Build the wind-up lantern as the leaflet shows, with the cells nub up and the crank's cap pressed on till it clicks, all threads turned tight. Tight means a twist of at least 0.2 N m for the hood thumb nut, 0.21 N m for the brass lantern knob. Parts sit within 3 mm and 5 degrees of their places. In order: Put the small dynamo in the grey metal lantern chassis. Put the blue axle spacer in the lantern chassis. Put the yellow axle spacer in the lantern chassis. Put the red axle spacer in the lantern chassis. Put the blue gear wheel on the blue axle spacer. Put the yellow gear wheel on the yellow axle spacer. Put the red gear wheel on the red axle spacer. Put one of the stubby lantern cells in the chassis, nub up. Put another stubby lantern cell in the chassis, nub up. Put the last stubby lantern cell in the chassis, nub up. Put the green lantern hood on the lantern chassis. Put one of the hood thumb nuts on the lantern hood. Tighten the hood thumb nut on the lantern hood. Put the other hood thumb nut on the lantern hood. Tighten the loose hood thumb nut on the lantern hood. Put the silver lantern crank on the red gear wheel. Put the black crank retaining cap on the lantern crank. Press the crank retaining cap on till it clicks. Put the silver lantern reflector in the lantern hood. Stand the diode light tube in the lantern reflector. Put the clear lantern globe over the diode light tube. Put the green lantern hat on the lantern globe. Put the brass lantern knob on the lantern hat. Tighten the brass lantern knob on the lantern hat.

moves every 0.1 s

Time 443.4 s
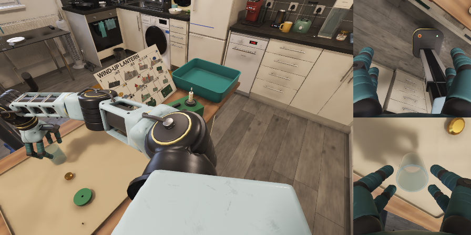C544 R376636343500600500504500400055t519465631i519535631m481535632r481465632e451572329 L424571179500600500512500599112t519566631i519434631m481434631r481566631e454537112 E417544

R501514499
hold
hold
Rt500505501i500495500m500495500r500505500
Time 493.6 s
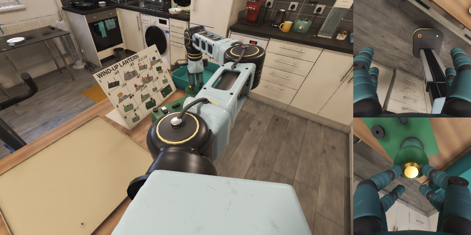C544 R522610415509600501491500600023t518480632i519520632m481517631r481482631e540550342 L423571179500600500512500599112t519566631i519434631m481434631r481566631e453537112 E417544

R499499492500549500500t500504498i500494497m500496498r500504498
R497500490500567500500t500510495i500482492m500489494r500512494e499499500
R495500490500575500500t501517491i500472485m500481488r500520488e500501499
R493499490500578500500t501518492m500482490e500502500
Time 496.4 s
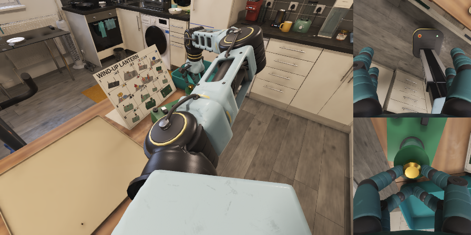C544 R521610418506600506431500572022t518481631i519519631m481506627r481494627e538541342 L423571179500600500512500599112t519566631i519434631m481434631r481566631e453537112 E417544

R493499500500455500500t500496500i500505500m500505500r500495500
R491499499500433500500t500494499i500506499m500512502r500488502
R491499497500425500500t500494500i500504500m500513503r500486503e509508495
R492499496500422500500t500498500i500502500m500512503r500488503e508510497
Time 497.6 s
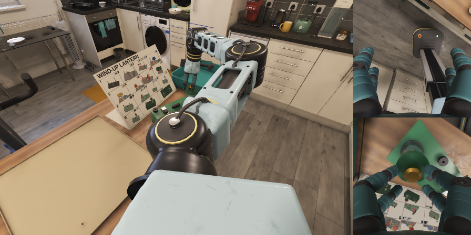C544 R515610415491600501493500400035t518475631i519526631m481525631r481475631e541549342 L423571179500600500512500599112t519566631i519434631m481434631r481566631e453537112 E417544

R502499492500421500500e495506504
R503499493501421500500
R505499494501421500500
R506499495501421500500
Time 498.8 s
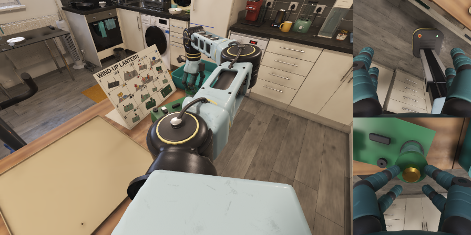C544 R520610413507600495556500583035t518475631i519526631m481525631r481475631e539550343 L423571179500600500512500599112t519566631i519434631m481434631r481566631e453537112 E417544

R508498506500425500500
R506498505500445499500e503501498
hold
hold
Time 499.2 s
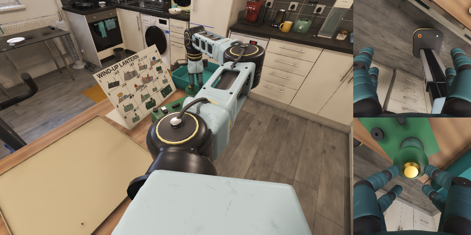C544 R522610415509600501492500600035t518475631i519526631m481525631r481475631e540550342 L423571179500600500512500599112t519566631i519434631m481434631r481566631e453537112 E417544

R500500499500496500500
hold
hold
hold
R501499498500502500500t500511500i500488500m500488500r500512500
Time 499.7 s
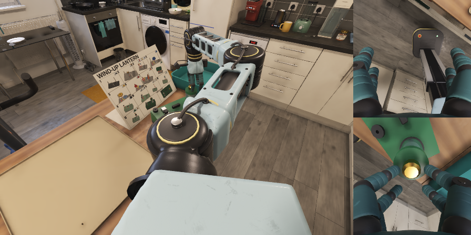C544 R522611415509600501489500599035t518475631i519526631m481525631r481475631e540551342 L423571179500600500512500599112t519566631i519434631m481434631r481566631e453537112 E417544

R501499498500507500500
R500499494500527500500t500511500i500488500m500488500r500512500
R500499492500549500500t500503498i500495497m500497498r500503498
R498499489500567500500t500509495i500484492m500489494r500511494e500500500
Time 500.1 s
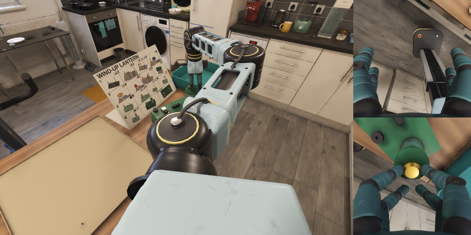C544 R522610414509600499511500599023t518481632i519520632m481513631r481487631e540550342 L423571179500600500512500599112t519566631i519434631m481434631r481566631e453537112 E417544

R496499489500575500500t501516492i500473486m500481488r500519488e500502500
R493499490500578500500t501518492i500473486m500481489r500519489
R491498491501579500500t500520492i500472486m500485492r500515492
R490497493501579500500
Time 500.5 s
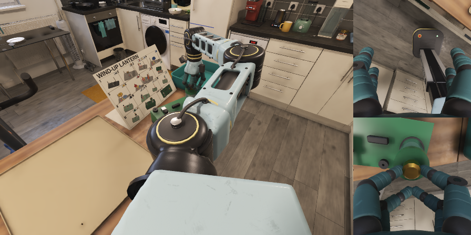C544 R521611411506600493575500567020t519481630i519517630m481505626r481495626e540550342 L423571179500600500512500599112t519566631i519434631m481434631r481566631e453537111 E417544

R489497496501579501500e501500500
R489497499500579501500e500501500
R489497501500580501500e500503501
R489497504500580500500
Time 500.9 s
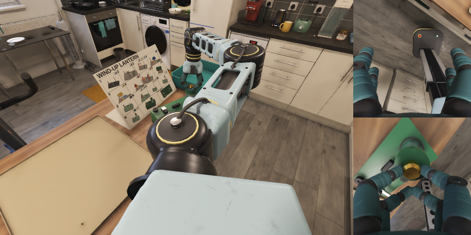C544 R517611410498600491597500475020t518482630i519518631m481505626r481495626e540550342 L423571179500600500512500599112t519566631i519434631m481434631r481566631e453537112 E417544

R490497506500580500500
R492497508501579500500
R495497509501579500500e501496499
R497497510501579500500e501499500
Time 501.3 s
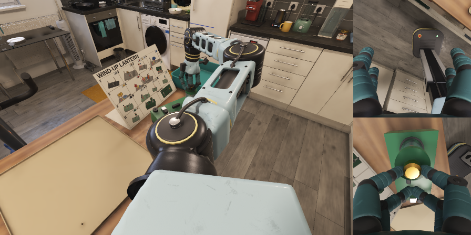C544 R513611413493600496543499410020t518482630i519518631m481505626r481495626e540549342 L423571179500600500512500599112t519566631i519434631m481434631r481566631e453537111 E417544

R500497511501579500500
R502497511501579500500
R505497510500579500500
R507497509500579500500e498493500
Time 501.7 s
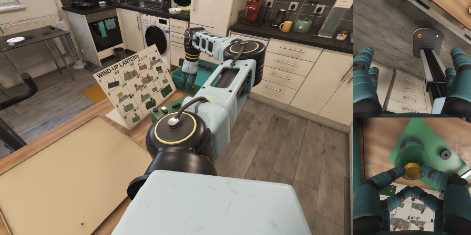C544 R513611416492600503468500405020t518482630i519519631m481505626r481495626e540548342 L423571179500600500512500599112t519566631i519434631m481434631r481566631e453537111 E417544

R509497507500579500500e498493500
R511497505500579500500e499494499
R512497503500579500500
R512497500500579500500
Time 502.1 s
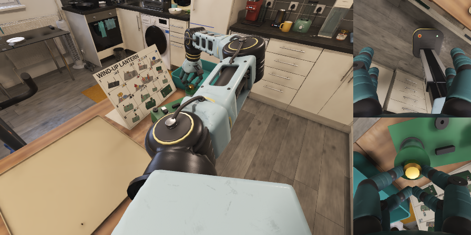C544 R517611419498600508404500474020t518482630i519519631m481505626r481495626e540546342 L423571179500600500512500599112t519566631i519434631m481434631r481566631e453537111 E417544

R512497498500579500500
R512497495500579500500e496491501
R510497494500575500500t500513495i500477490m500489494r500511494e496493501
R507497494500554500500t500505498i500492497m500496498r500504498
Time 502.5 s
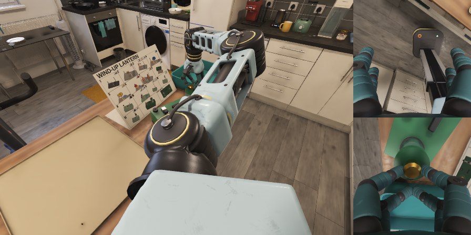C544 R520611419504600508412500548020t518482630i519518631m481505626r481495626e539542342 L423571179500600500512500599112t519566631i519434631m481434631r481566631e453537111 E417544

R503498496500526500500t500499500i500501500m500501500r500499500
R498498498500487500500t500498500i500503500m500503500r500497500
R494498499500456500500t500496500i500505500m500505500r500495500
R491499498500435500500t500494500i500506500m500512503r500488503e507506497
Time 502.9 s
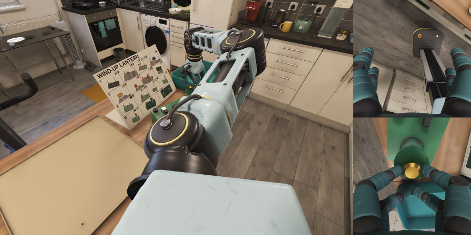C544 R520611418505600507421500561027t518478630i519522631m481509627r481491627e539542342 L423571179500600500512500599112t519566631i519434631m481434631r481566631e453537112 E417544

R491499497500426500500m500514504r500486504e508509497
R492500497500423500500t500499501i500502500m500512504r500488504e508511496
R493499497500422500500m500508502r500492502e505510498
R494499496500422500500i500499500e503510500
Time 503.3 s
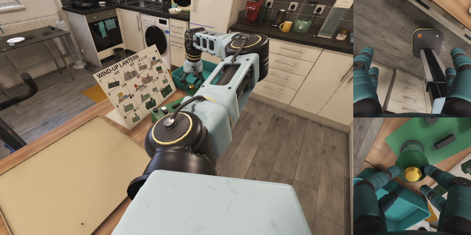C544 R517611418498600509401500483035t518475631i519526631m481522631r481478631e541545341 L423571179500600500512500599112t519566631i519434631m481434631r481566631e453537112 E417544

R494499495500422500500m500503500r500497500e502509499
R495499494500423500500e500509501
R496499493501423500500e499508503
R498499493501423500500e498508503
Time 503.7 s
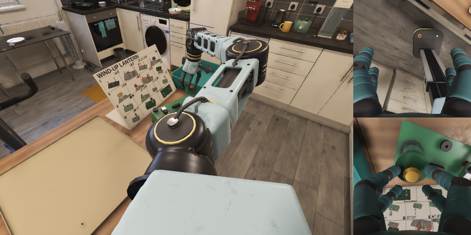C544 R515610416493600505439499421033t518475631i519525631m481525631r481475631e541548341 L423571179500600500512500599112t519566631i519434631m481434631r481566631e453537112 E417544

R499499492501422500500e497507504
R499499491501422500500e497506503
R499499490501422500500e497504503
R500499489500422500500e497503502
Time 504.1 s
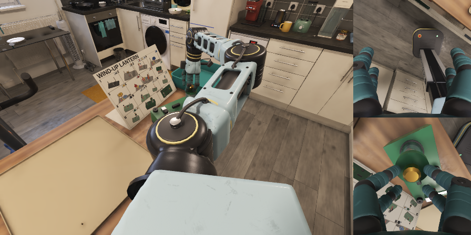C544 R515610414491600498520500402033t518475631i519525631m481525631r481475631e541550342 L423571179500600500512500599112t519566631i519434631m481434631r481566631e453537112 E417544

R502499489500426500500e499502500
R502498491500446500500e500501500
hold
hold
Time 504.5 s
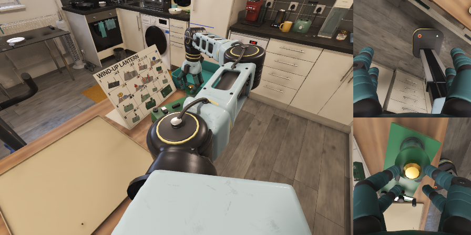C544 R515610411495600493583500444033t518475631i519525631m481525631r481475631e540550342 L423571179500600500512500599112t519566631i519434631m481434631r481566631e453537112 E417544

hold
hold
hold
R501500499500501500500t501513500i500488500m500489500r500511500
R500500499500506500500
